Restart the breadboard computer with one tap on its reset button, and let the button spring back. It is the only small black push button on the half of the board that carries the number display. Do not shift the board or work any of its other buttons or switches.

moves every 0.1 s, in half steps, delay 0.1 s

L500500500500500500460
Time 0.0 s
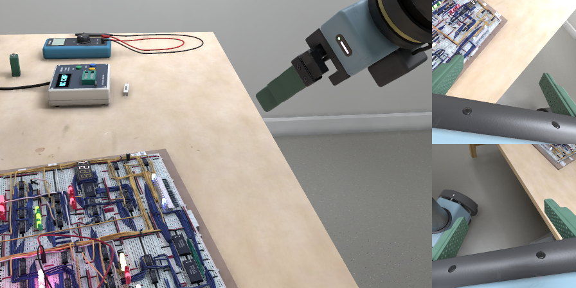C527 R573543498470562427405472515110e656543541 L521542374459566563573483566110e594552308

L493504505499496498460
L481510513497490497460
L467520523493480494460
L454530534490474493460
L447534539490470491460
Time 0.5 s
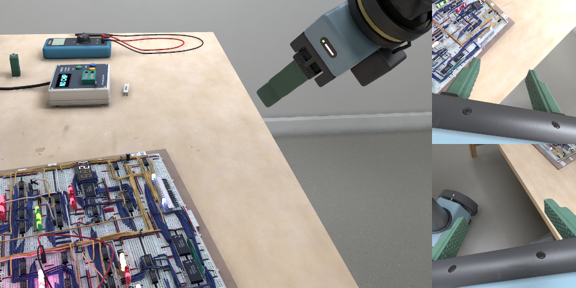C527 R573543498470562428405472515110e656543541 L515546379454570554564484575052e588547308

L447534539490468491460
L447536539490466491463
L447536539490466491500
L446536537490468491500
L445538535490468491500
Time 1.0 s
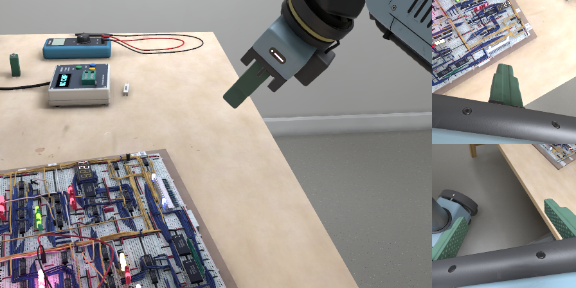C527 R573543498470562428405472515110e656543541 L502555388448578535541487590000e574533309

L446540532490468491500
L449540529488468492500e421352574
L449542527488466492500e423380599
L449546529490466491500
L450546526490468491500
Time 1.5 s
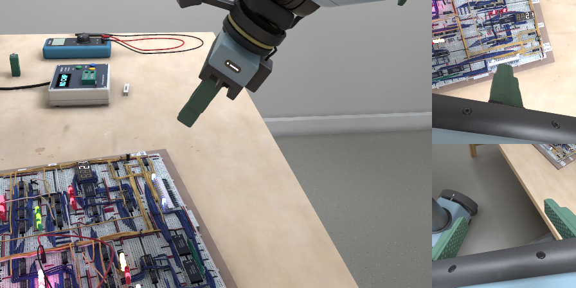C527 R573543498470562428405472515110e656543541 L488566397447584510511495599000e553498325

L453550523489468490500
L457550517490470491500e456482609
L463550510492474492500e467496593
L472540501493478494500
L481532497494484496500
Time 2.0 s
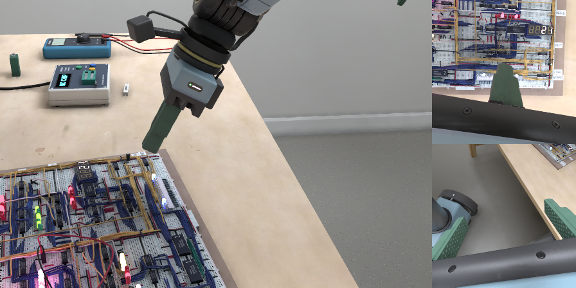C527 R573543498470562428405472515110e656543541 L477579402454588489484504599000e540490354

L488520499497490497500
hold
hold
hold
hold
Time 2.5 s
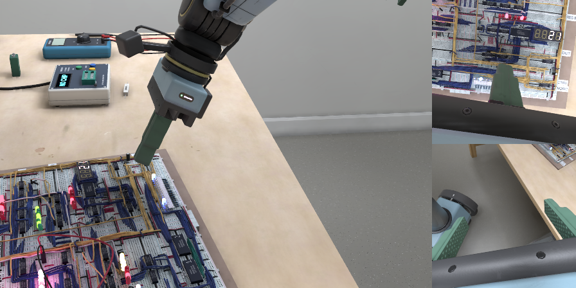C527 R573543498470562427405472515110e656543541 L475583402457589484478506597000e538493361

L482510493
L465520489
L465530489e491508539
L473530494e494490557
L486520498499498503500e498488549
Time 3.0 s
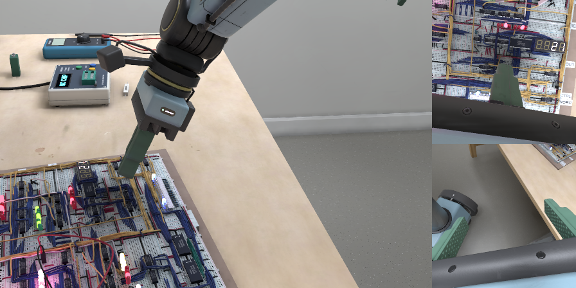C527 R573543498470562428405472515110e656543541 L468588400457589484478507597000e537494368

L495514498e500492530
L498510496e500496520
L499506498e499498513
L501504502e500496511
L502504499e500496511
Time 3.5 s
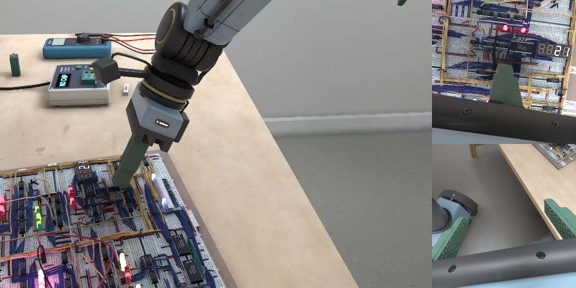C527 R573543498470562427405472515110e656543541 L467590399456588484478507597000e536493374

hold
hold
hold
L501504502e500498511
L500506504e501498517
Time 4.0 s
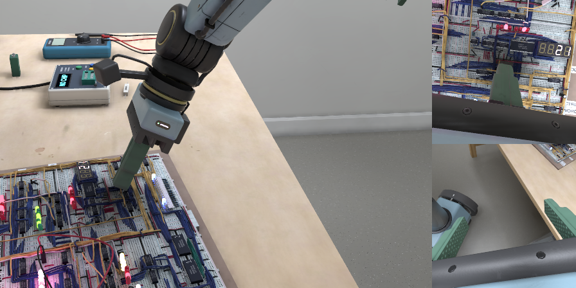C527 R573543498470562427405472515110e656543541 L467591399456588484478507597000e537492375

L502506504e500498520
L502506499e500498511
Le501498506
hold
hold
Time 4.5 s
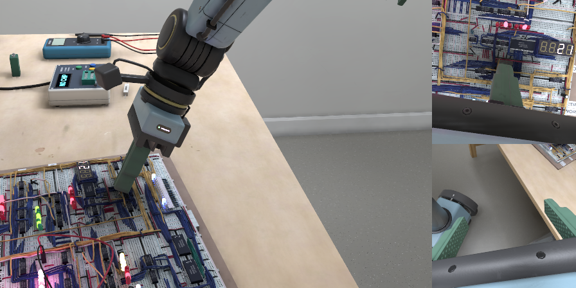C527 R573543498470562427405472515110e656543541 L468592400456588484478507597000e537492378

hold
L501496502
L501492502e500500485
L498492501
L499496498
hold
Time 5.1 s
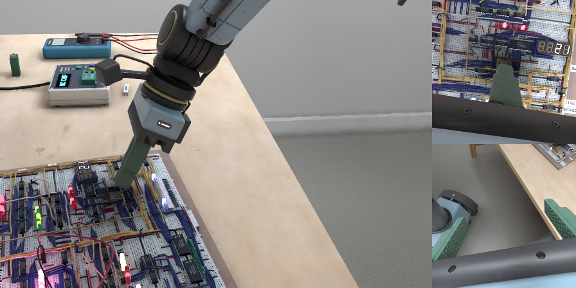C527 R573543498470562428405472515110e656543541 L468591400456588484478507597000e537492377

hold
hold
L498498501
R500506500e500506500 Le501504488
R500516500e500516500 L500498500e502508486
R500524500e500524500 Le505510487
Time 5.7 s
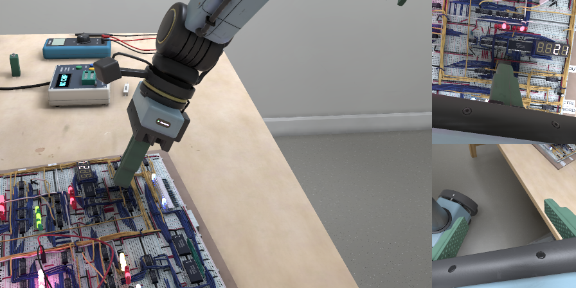C527 R573543498470562427405472515110e656543541 L467590400456588484478507597000e537492376

R500526500e500526500 L500500500e505508491
R500522500e500522500 Le506508493
R500514500e500516500
hold
hold
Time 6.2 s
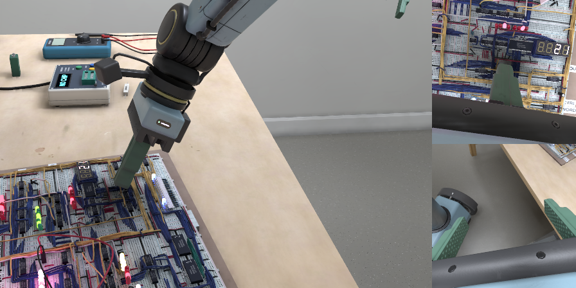C527 R573549498470562427405472515110e656549541 L468591400456588484477507597000e538494374

hold
hold
hold
L500504500
L498508501e499510492
L497510499e497514488
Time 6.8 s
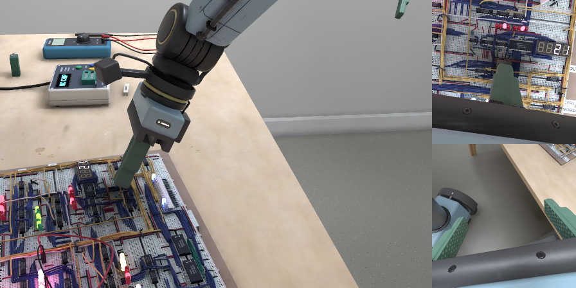C527 R573549498470562427405472515110e656549541 L468591400456588484477507597000e537495373

L499508498e497512488
L500506500e499506494
L500508500e500504500
L500508500
L500508500
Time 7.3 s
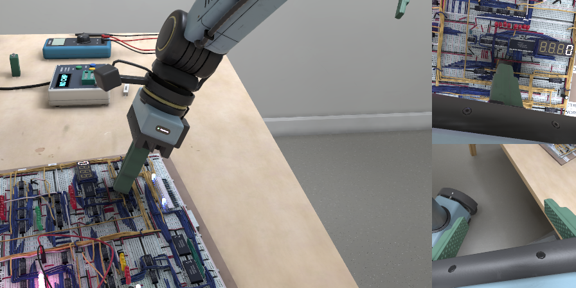C527 R573549498470562427405472515110e656549541 L467593400456588484477507597000e537497372

hold
L500506500
L500488500
L500472500
L500474500
L500488500502500499500
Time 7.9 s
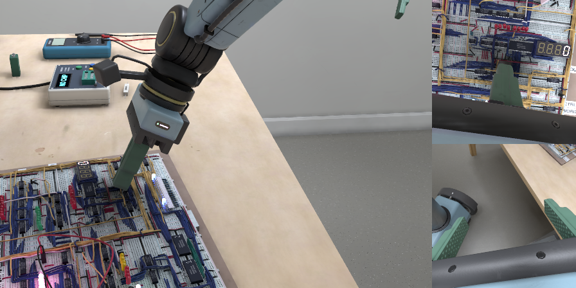C527 R573549498470562427405472515110e656549541 L467590400456588484477507597000e537496371

hold
hold
L503478501
L505452502500500500540
L513422505500502500540e517464464
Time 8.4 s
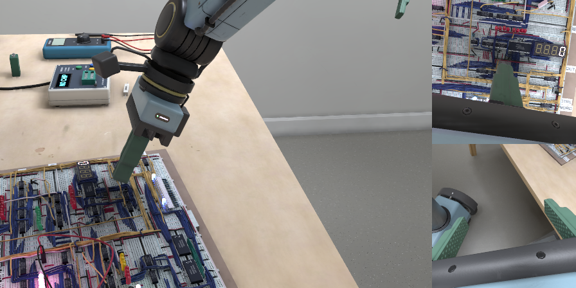C527 R573549498470562427405472515110e656549541 L468587400456589484477506597000e538494370

L524406509500500500540e523458457
L529404511500500500540e525454467
L530416513500500500540
L526438510500500500540
L518456507499500498540e511484486
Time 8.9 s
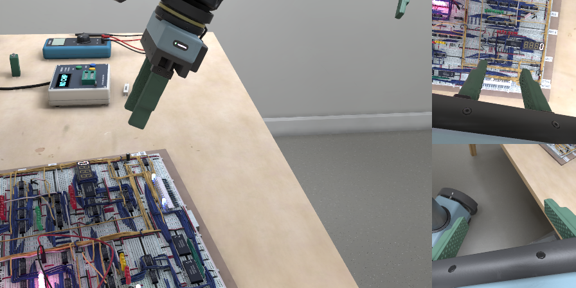C527 R573549498470562427405472515110e656549541 L474564402456588485478506597055e544482361

L511478504499500498540e504496489
L503494501500500500526e500500496
hold
R500500500
hold
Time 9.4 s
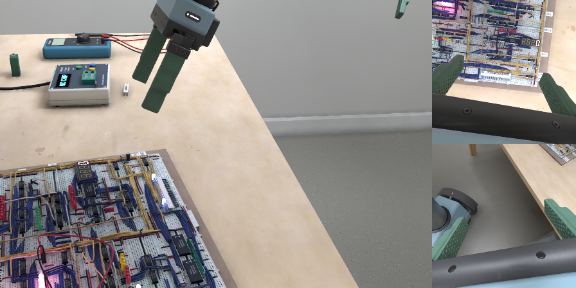C527 R573549498470562427405472515110e656549541 L476558403456589485478506597109e545480359

L500500500
hold
hold
hold
hold
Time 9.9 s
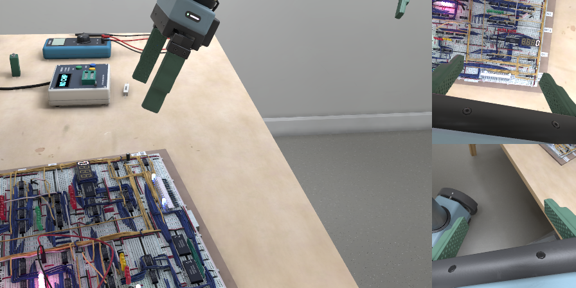C527 R573549498470562427405472515110e656549541 L476558403456589485478506597109e545480359

hold
hold
hold
hold
hold
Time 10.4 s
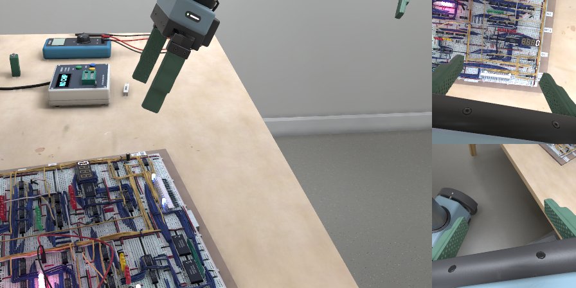C527 R573549498470562427405472515110e656549541 L476558403456589485478506597109e545480359

done
